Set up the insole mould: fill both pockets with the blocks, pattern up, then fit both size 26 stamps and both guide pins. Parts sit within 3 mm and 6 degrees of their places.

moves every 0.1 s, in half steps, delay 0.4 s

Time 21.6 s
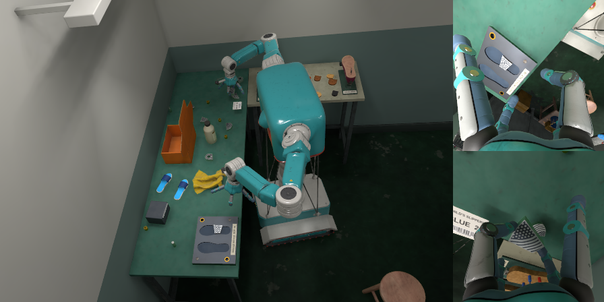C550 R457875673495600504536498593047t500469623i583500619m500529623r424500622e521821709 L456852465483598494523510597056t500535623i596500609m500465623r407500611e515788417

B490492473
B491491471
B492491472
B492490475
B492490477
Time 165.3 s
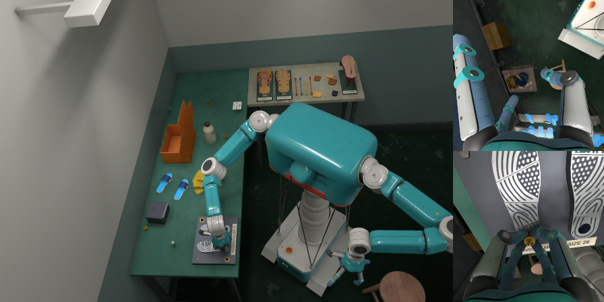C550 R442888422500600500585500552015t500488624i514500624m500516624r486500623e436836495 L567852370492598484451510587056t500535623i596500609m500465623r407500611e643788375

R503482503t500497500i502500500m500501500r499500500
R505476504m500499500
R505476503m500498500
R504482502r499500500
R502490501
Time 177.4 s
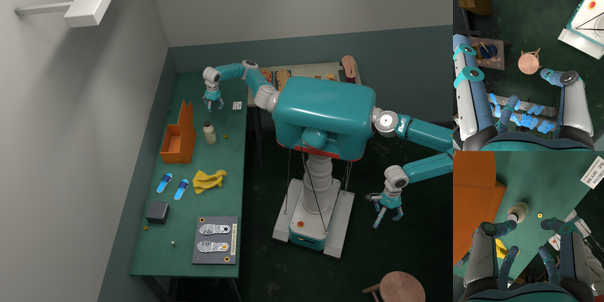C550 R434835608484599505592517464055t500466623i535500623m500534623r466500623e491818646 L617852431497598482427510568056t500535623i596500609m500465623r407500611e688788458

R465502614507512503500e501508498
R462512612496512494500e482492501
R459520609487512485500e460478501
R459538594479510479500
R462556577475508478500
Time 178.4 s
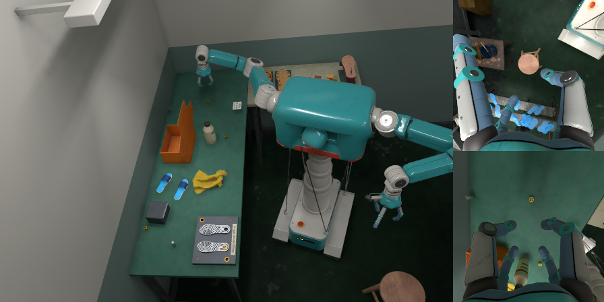C550 R418846667493599507582510444055t500466623i535500623m500534623r466500623e486815646 L617852431497598482427510568056t500535623i596500609m500465623r407500611e688788458

R494590508501506498500e483540479
R497566503502504501500
R497544501
R500524500500502500500
R500508500
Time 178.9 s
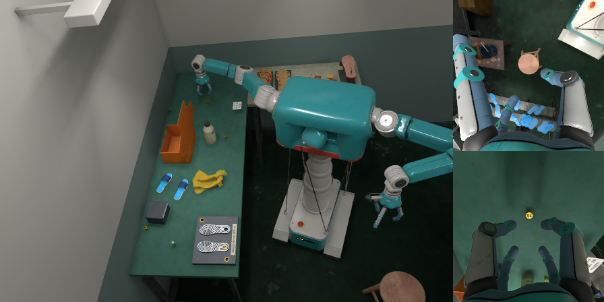C550 R414875675500600499578499437055t500466623i535500623m500534623r466500623e476824640 L617852431497598482427510568056t500535623i596500609m500465623r407500611e688788458

hold
hold
hold
R500498500
hold
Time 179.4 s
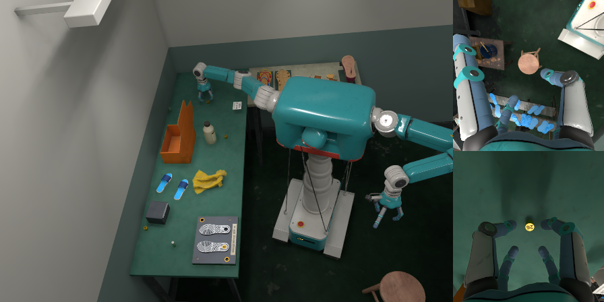C550 R413884676500600500577500436055t500466623i535500623m500534623r466500623e475827639 L617852431497598482427510568056t500535623i596500609m500465623r407500611e688788458

hold
R504516502t500506500i494500500m500495500r506500500
R505534504t500512500i488500500m500488500r512500500
R503540503t500512500i488500500r513500500
R500534500t500513500i488500500m500488500r513500500
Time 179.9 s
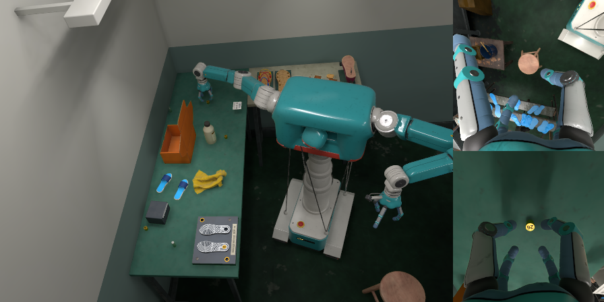C550 R413884676500600500577500436055t500466623i535500623m500534623r466500623e475827639 L617852431497598482427510568056t500535623i596500609m500465623r407500611e688788458

R500524500t500513500i488500500m500488500r513500500
R502514501t500512500i487500500m500488500r513500500
R500504500t500506500i491500500m500489500r507500500
Rt500501499i494500499m500500499r504500499
Rt500506497i493500496m500492496r509500496
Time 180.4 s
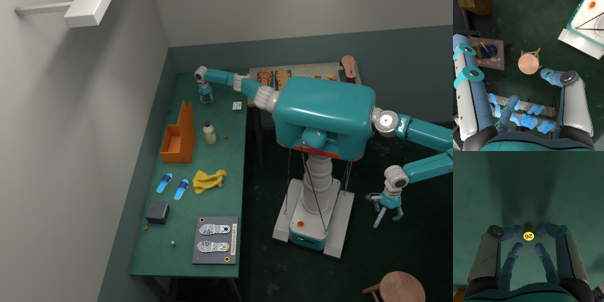C550 R414893676500600500577500436023t500483624i520500624m500520623r482500624e473830637 L617852431497598482427510568056t500535623i596500609m500465623r407500611e688788458

Rt500513493i484500490m500483490r518500489
Rt500518489i476500484m500475484r526500483
Rt500519488i474500482m500473482r527500481
Rt500518489i474500483r526500482
hold
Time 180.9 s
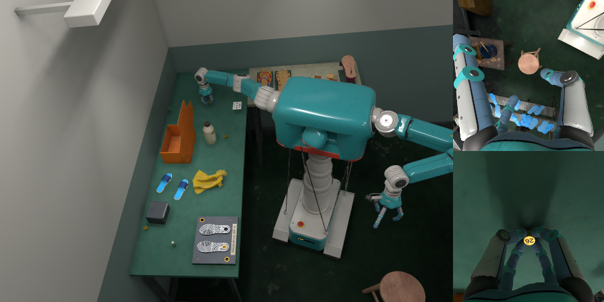C550 R414894676500600500577500436014t500488624i514500624m500516624r487500624e473831637 L617852431497598482427510568056t500535623i596500609m500465623r407500611e688788458

hold
R500482500
R502464496502500501500
R513442482503500503500e545498521
R525428465505500504500e571504524
R534440454512500508500
R538462445517500515500
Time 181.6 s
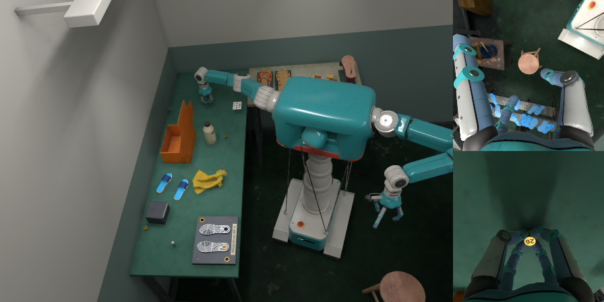C550 R414891676500600500577500436012t500489623i514500623m500515623r488500623e475830638 L617852431497598482427510568056t500535623i596500609m500465623r407500611e688788458

R539474439520500518500
R544478428522500519500e590534491
R549484412523500522500e587560469
R554490402517500516500e573562461
R554494397505500509500e553544467
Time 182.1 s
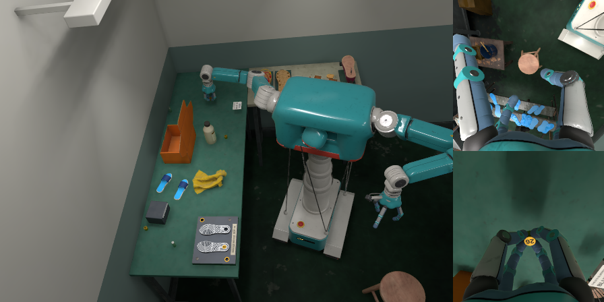C550 R423878663489599513575517437012t500489623i514500623m500515623r488500623e498833642 L617852431497598482427510568056t500535623i596500609m500465623r407500611e688788458

R549496393492502498500e531522481
R542498389482502487500e503510493
R534498388475502482500
R527498385474502479500e464500506
R519496383477502478500e451472526
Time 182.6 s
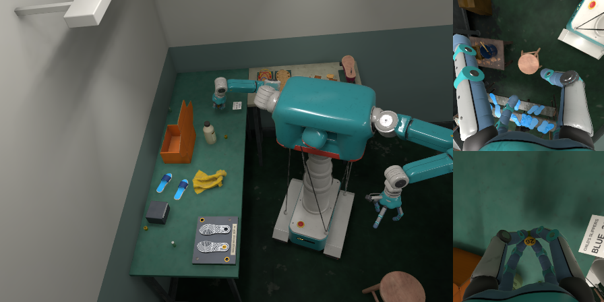C550 R438875634480595522572530437012t500489623i514500623m500515623r488500623e516846635 L617852431497598482427510568056t500535623i596500609m500465623r407500611e688788458

R514496383481504478500e435458532
R508498383485506484500e422464521
R502498380491508491500e408474508
R499498378497508497500e389468502
R496498379499510497500e372468485
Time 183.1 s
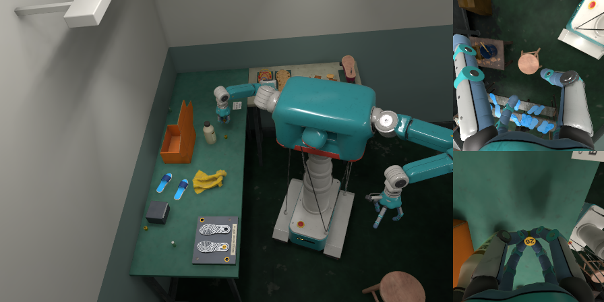C550 R444875605496600504572506431012t500489623i514500623m500515623r488500623e506842638 L617852431497598482427510568056t500535623i596500609m500465623r407500611e688788458

R492498379498510499500e362462470
R490496379498510499500i474501483r525501483e358460450
R490496379500510500500e360462431
R489496380500510500500e368460413
R488496382497510503500e392478400
